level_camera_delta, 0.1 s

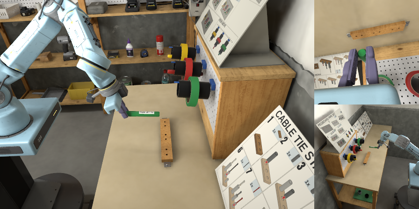R -134 467 635, 36 93 1, -2 0 100, 16. Camera 643, -3 57 82, 100 5 0

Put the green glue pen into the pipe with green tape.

R515453511500501503484
